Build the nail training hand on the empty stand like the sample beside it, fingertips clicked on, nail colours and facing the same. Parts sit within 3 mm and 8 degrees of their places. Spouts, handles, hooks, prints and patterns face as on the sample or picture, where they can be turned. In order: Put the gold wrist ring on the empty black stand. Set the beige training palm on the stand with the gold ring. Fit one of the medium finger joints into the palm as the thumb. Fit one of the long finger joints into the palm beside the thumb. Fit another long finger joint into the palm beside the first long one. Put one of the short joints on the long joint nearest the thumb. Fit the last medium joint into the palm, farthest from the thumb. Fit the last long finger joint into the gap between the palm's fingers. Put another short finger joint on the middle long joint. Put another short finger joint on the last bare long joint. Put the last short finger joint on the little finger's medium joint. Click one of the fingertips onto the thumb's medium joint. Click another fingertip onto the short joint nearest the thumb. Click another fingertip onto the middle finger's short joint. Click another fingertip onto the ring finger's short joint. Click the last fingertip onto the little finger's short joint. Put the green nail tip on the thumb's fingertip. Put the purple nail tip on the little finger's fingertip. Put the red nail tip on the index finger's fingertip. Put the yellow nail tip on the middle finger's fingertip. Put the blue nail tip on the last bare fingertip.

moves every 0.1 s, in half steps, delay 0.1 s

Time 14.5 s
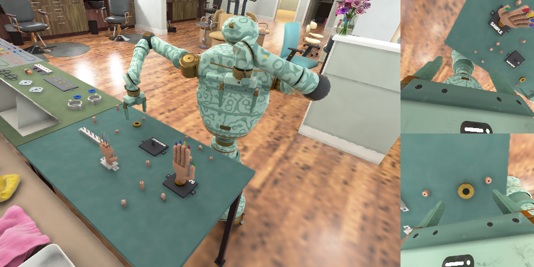C535 R425676524501600500561499579110e438592589 L545609439500600501403500525110e612580435

Re506554516
Re508554516
Re510556517
Re510556511
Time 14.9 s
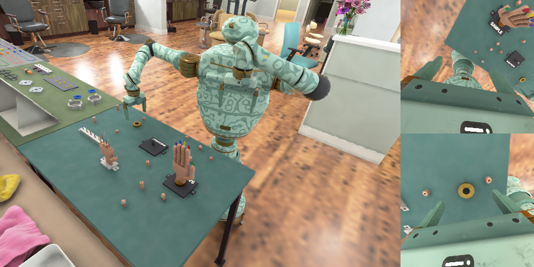C535 R425675524501600500561499579110e439604593 L545609439500600501403500525110e612580435

Re507548504
hold
hold
hold
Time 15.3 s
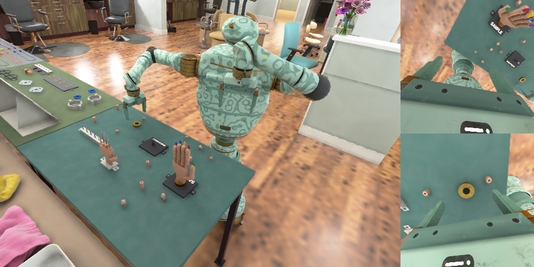C535 R425675524501600500561499579110e440610594 L545609439500600501403500525110e612580435

R500500500500498502460
R500500500500498502460
R500500500500500500463
hold
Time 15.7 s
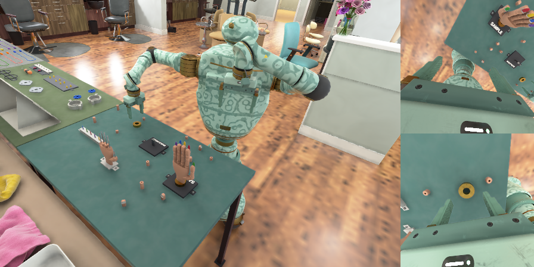C535 R425676524500600500561499580068e440610594 L545609439500600501403500525110e612580435

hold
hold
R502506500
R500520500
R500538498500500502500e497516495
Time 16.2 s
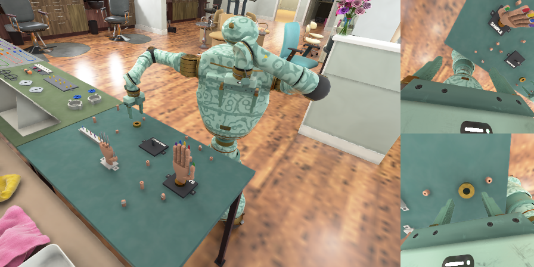C535 R425677524501600500561499579064e440610593 L545609439500600501403500525110e612580435

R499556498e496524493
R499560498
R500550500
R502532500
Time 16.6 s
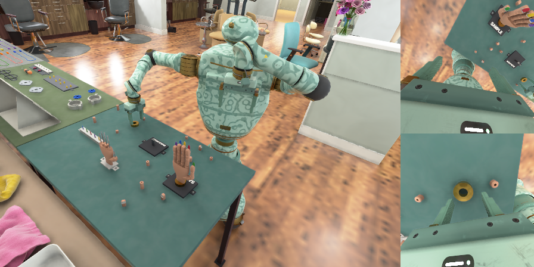C535 R424688524500600500561500579064e439614591 L545609439500600501403500525110e612580435

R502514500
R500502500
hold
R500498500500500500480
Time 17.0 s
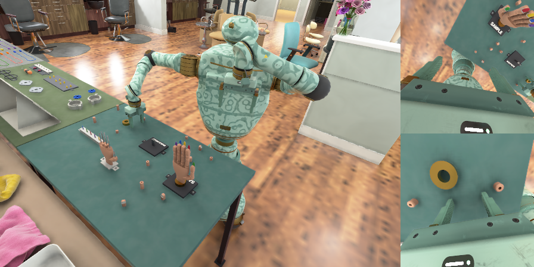C535 R424691524500600500561500579064e438614591 L545609439500600501403500525110e612580435

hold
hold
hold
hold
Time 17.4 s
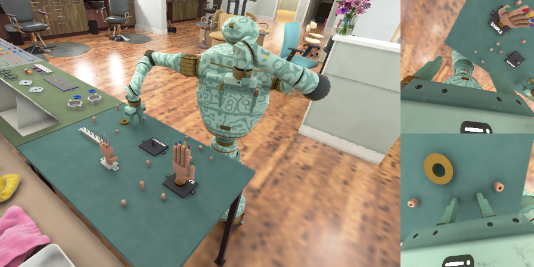C535 R424691524500600500561500579044e438614591 L545609439500600501403500525110e612580435

hold
R491484504500500500520
R476468506e508498508
R441458514e504500507
R413456520e500498502
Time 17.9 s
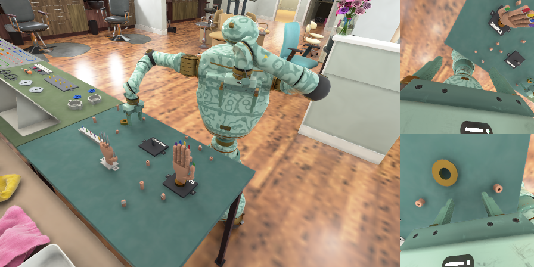C535 R418685525500600500561500579064e439613592 L545609439500600501403500525110e612580435

R420464517e497496497 Le502500500
R443476513
R472488506
R489494502500500502500
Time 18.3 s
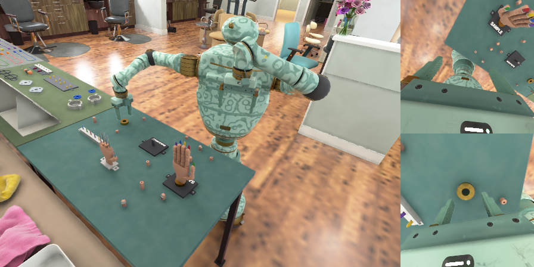C535 R406680528500600500561500579064e438613591 L545610439500600501403500525110e612580435

hold
hold
R502510500
R502522500
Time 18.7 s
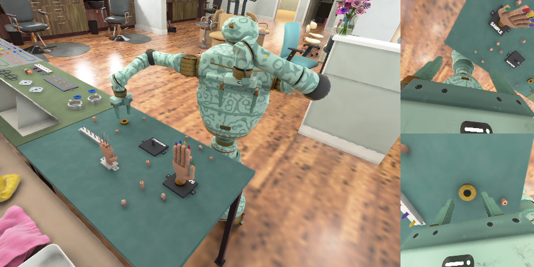C535 R405681528500600500561500580064e438613591 L545609439500600501403500525110e612580435

R500536500
R500546502e496514493 Le498500500
R500540500e498514493
R500528500e499512496
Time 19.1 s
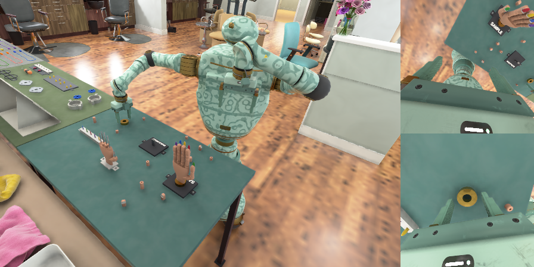C535 R405689528500600500561500580064e438615590 L545609439500600501403500525110e612580435

R502514500e499504498
hold
hold
hold
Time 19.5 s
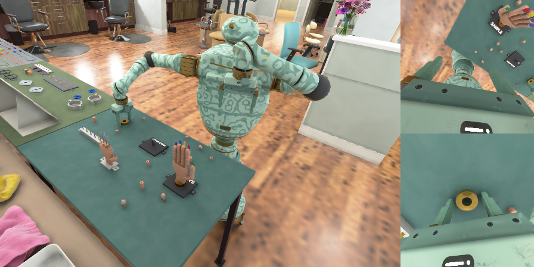C535 R405691528500600500561500580064e438615589 L545610439500600501403500525110e612580435

R500500502500500500480
hold
R500498500
hold
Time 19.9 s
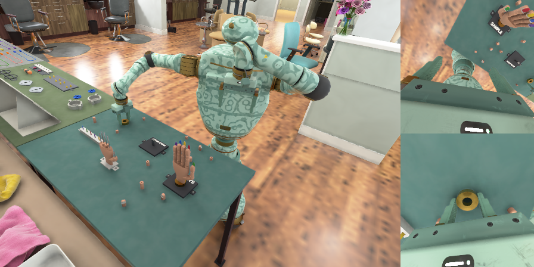C535 R405691528500600500561500580047e438615589 L545609439500600501403500525110e612580435

hold
hold
R508484494 L521500499
R518466484 L545500494e546486505
R543450459 L575498487e581474514
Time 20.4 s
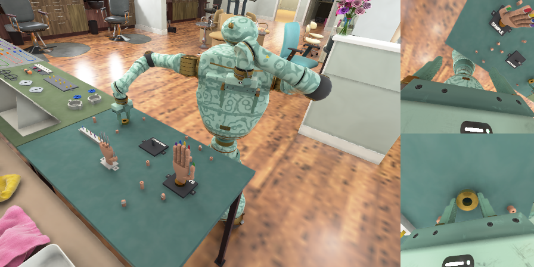C535 R407688526500600500561500580047e437614590 L549610438500600501403500525110e617579435

R566442434e478482474 L596498484e605466526
R580442419e467482457 L607500483e613468536
R584446416e460480443 L610500481500500498500e610470545
R587460412e456480428 L609498483e604472554
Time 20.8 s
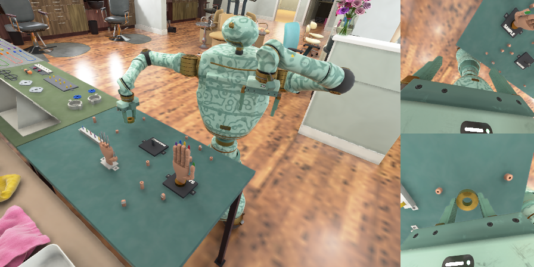C535 R422676511499600500561501580047e431610582 L570610435500600500403500525110e640573442

R590474411e452482408 L605498484e594470562
R591490407e454484392 L583498487e572480552
R591502407 L558498491e546488538
R590512409 L528500494e522492520
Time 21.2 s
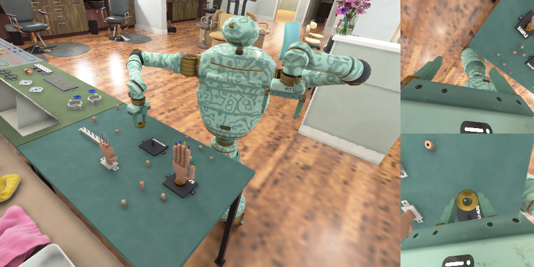C535 R441673491499600500560500580047e422606559 L588610432500600501403500526110e656569453

R585514414
R566512434 L500498500
R543508457
R522504479
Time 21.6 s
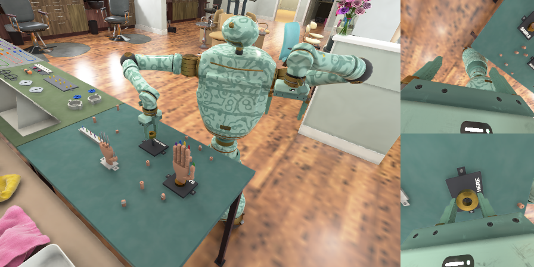C535 R456676477499600500560500580047e419604537 L589610432500600501403500526110e656568454

hold
hold
hold
hold
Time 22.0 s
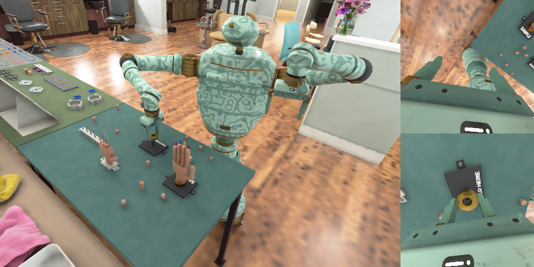C535 R456676476500600500561500580047e420604535 L589610432500600501403500525110e656568454

hold
R498500500
R498504500
R498510500
R500512500500502500500
R500510500
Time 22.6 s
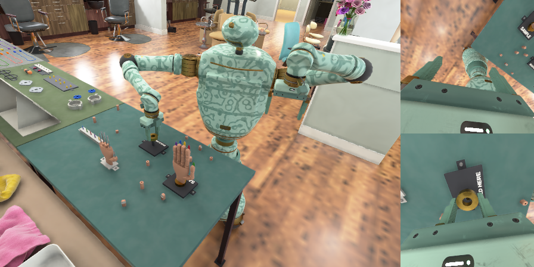C535 R456678475500600500561500580047e420605535 L589610432500600501403500525110e656568454

R500510500
R500508500
hold
hold
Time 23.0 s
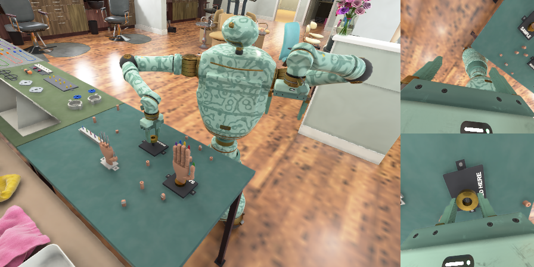C535 R456680475500600500561500579047e420605535 L589610432500600501403500525110e656568454

hold
R500520502
R500540502
R500544502
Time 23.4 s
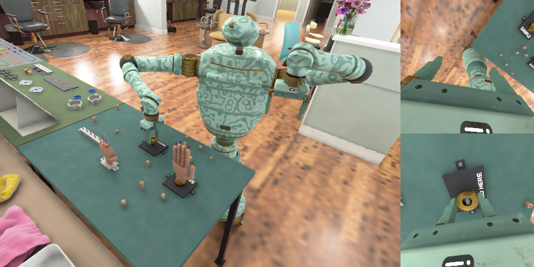C535 R456684475500600500561500579047e420606534 L589610432500600501403500525110e656568454

R500536500
R500520500
hold
hold
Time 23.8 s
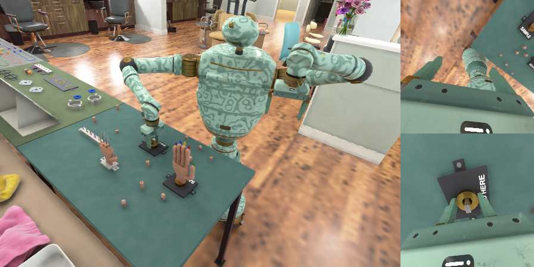C535 R456689475500600500561500579047e420608532 L589610432500600501403500525110e656568454

R500500502500500500514
hold
hold
hold
R502488500
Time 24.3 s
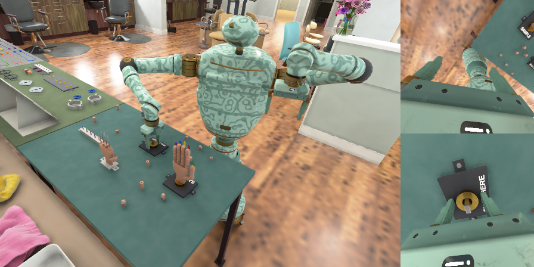C535 R456689475500600500561500579061e420608533 L589610432500600501403500525110e656568454

R500470500
R494440492
R483410484
R471394468502500500483
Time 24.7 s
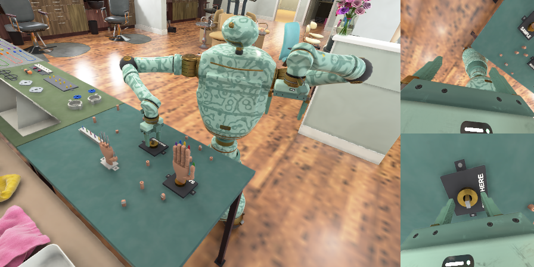C535 R455680474500600500561500579061e420605535 L589610432500600501403500525110e656568454

R455396450
R442408434
R432420426500498500500e506468458
R427426420e510466451
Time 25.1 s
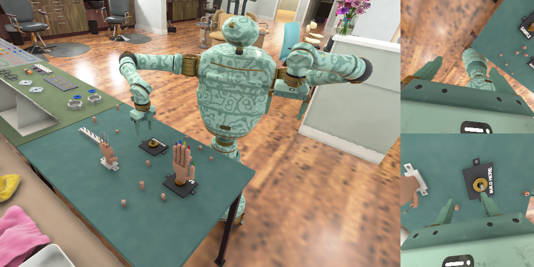C535 R445659463500600501561499579058e420599530 L589610432500600501403500525110e656568454

R427428420
R425432420
R418438422
R415470436
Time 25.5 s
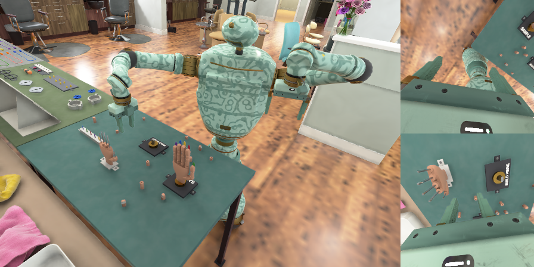C535 R429645447501600501560499580044e424593516 L589610432500600500403500525110e656568454

R412520464
R424552490498500501500
R449554506
R475538510
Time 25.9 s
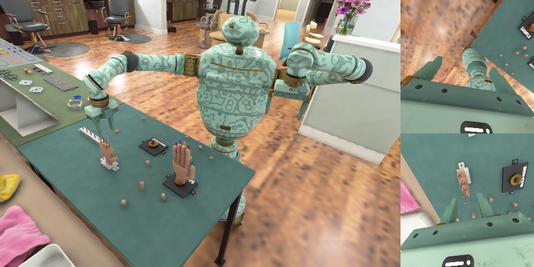C535 R413649440501600500560499580044e425597511 L589610432500600501403500525110e656568454

hold
hold
hold
hold
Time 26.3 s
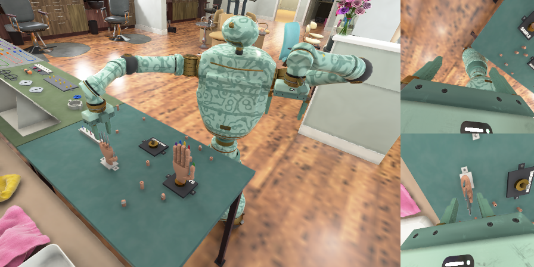C535 R411652441501600500560500580044e425598512 L589610432500600501403500525110e656568454

R500514500
R500528500
R500542500
R500548502500502500500
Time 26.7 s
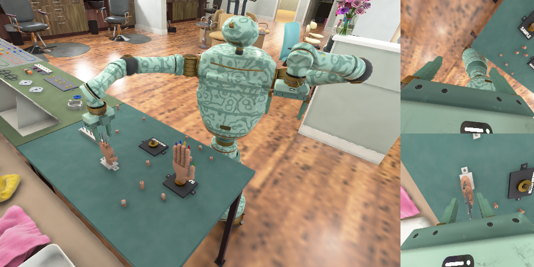C535 R411657441500600500560500580044e425600512 L589610432500600501403500525110e656568454

R500544502
R500534500
R502518500
hold
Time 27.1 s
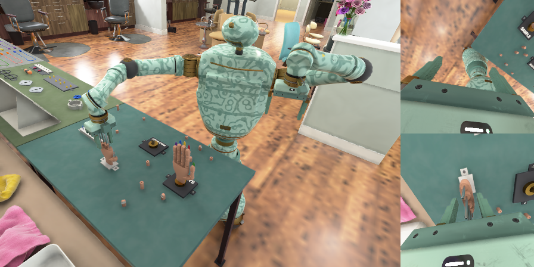C535 R411665441501600500561500579044e425603512 L589610432500600501403500525110e656568454

hold
hold
R500498500500500500460
R500498500500500500460
R500500500500500500465
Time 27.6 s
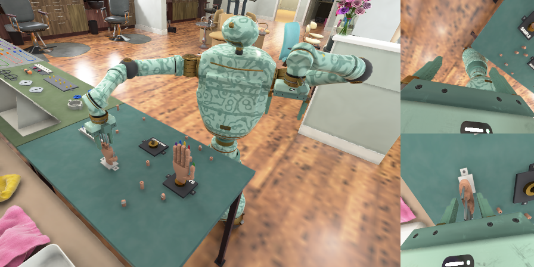C535 R411665441500600500561500579020e425603512 L589610432500600501403500525110e656568454

hold
hold
hold
R500484502
R500468502
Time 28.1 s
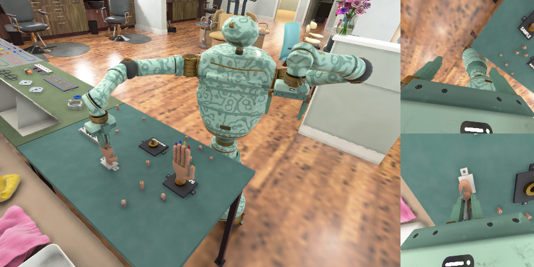C535 R411664441500600500561500579017e425603512 L589610432500600501403500525110e656568454

R502452500e500476500
R503444503e500472500
R509444506e499476506
R520450517e495476521
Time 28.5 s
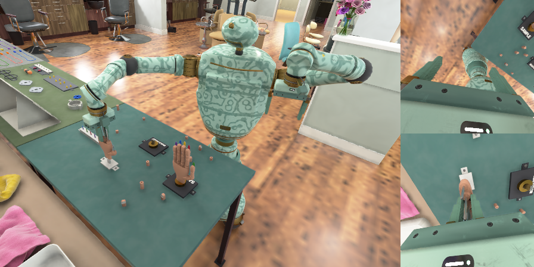C535 R411653441500600500561500579017e425598513 L589610432500600501403500525110e656568454

R548468539e486486540
R575486557e481498559
R592500570e482500566
R597502575
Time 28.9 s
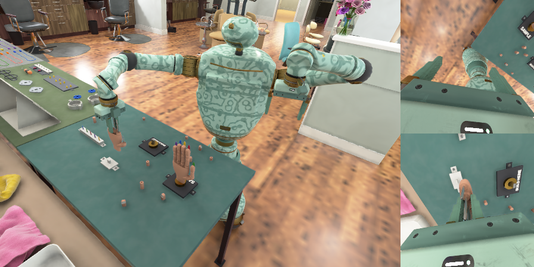C535 R425649452499600499561501579017e421596524 L589610432500600501403500525110e656568454

R598504577
R598506577
R597508575
R592506570
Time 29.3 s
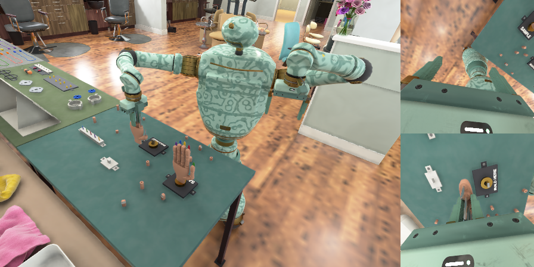C535 R445650467499600499561501579017e420598535 L589610432500600501403500525110e656568454

R571504554
R547502536
R522502518
hold
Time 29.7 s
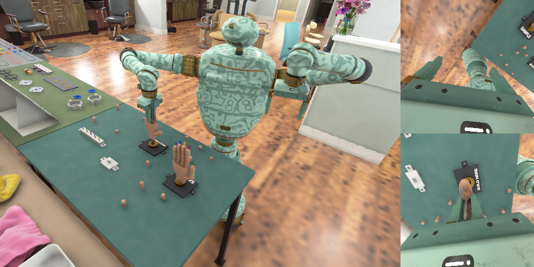C535 R456651475500600500561500579017e420598538 L589610432500600501403500525110e656568454

hold
hold
R502500500
R502504500
R500508500
